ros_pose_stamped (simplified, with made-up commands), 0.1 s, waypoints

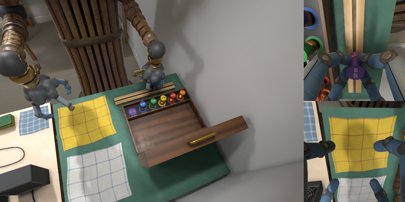R 361 -237 200, 0 14 -99, 70 70 10, 111, tips 0 -65 179, 65 0 179, 0 66 179, -65 0 179. L 327 250 90, 1 1 -100, -70 -71 -1, 26, tips 0 24 178, 21 -1 178, 0 -21 178, -23 -1 178. Camera 839 -25 922, -43 25 -87, 35 93 9
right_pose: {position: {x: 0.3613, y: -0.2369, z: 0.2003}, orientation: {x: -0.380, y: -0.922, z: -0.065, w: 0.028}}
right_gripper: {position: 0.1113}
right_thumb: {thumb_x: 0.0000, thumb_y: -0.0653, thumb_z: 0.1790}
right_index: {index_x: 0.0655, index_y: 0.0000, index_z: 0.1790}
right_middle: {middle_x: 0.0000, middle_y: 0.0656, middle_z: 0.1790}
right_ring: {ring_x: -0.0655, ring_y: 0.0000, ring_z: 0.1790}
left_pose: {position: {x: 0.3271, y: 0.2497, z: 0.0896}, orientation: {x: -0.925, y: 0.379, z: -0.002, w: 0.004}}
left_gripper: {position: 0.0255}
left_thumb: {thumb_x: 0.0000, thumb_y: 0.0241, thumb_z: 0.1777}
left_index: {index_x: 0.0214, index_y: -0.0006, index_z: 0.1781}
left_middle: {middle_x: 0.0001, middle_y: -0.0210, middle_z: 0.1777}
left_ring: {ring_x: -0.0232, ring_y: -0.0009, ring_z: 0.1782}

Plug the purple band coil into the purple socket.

right_pose: {position: {x: 0.3611, y: -0.2370, z: 0.2007}, orientation: {x: -0.382, y: -0.921, z: -0.073, w: 0.026}}
right_gripper: {position: 0.1108}
right_thumb: {thumb_x: 0.0000, thumb_y: -0.0654, thumb_z: 0.1791}
right_index: {index_x: 0.0652, index_y: 0.0000, index_z: 0.1790}
right_middle: {middle_x: 0.0000, middle_y: 0.0652, middle_z: 0.1790}
right_ring: {ring_x: -0.0651, ring_y: 0.0000, ring_z: 0.1790}
left_pose: {position: {x: 0.3443, y: 0.2248, z: 0.1646}, orientation: {x: -0.926, y: 0.378, z: 0.000, w: 0.002}}
left_gripper: {position: 0.0112}
left_thumb: {thumb_x: 0.0000, thumb_y: -0.0095, thumb_z: 0.1545}
left_index: {index_x: -0.0257, index_y: 0.0004, index_z: 0.1411}
left_middle: {middle_x: -0.0001, middle_y: 0.0235, middle_z: 0.1414}
left_ring: {ring_x: 0.0242, ring_y: -0.0001, ring_z: 0.1406}
